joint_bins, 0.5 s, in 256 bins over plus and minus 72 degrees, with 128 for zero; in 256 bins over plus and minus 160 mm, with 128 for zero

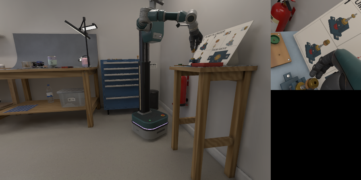R joints 83 37 -94 70 -57 67 105, 589 -101 991, 0 0 -100, -14 99 0, 24, tips 14 25 124, 23 62 125, 6 67 126, -10 40 58, -22 41 52. Torso joints 780. Base. Camera 1120 -1039 884, -79 58 -20, 59 80 -2

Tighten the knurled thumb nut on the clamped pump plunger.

130 90 122 76 116 191 31 67 129 130 128 128 127 128 128 128 128 128 128 130 128 127 132 128 128 128 128
